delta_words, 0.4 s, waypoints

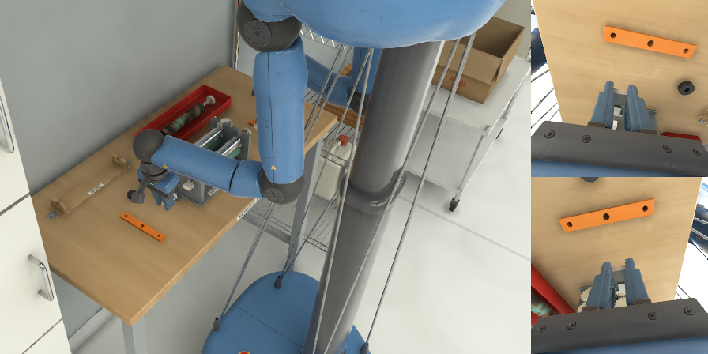R 93 1093 1424, -12 98 -17, 83 0 -56, 19. L -160 1092 1054, 11 98 17, -84 0 55, 19. Base. Camera 1992, 6 68 73, 100 -9 0

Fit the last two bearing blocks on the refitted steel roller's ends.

R left 37 up 51 near 46 tipaway 6 tipright 5 close 10 L right 33 up 51 away 50 tipnear 7 tipleft 4 close 10 B500501500
